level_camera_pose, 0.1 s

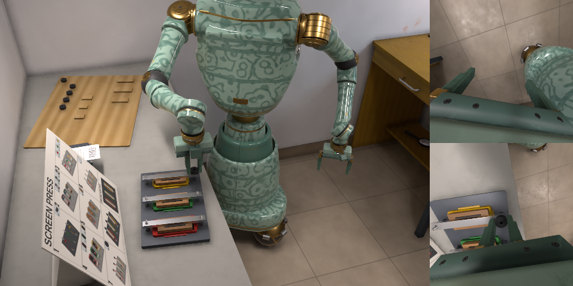R -65 883 1001, 0 100 -1, 97 0 23, 25. L 512 1217 1379, 0 100 -1, -97 0 24, 110. Base. Camera 1744, 0 61 79, 100 0 0
R484721500500600499597500523025 L628804595500600499403500524110 B500500500

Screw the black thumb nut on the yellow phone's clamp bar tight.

R484721500500600499596500473020
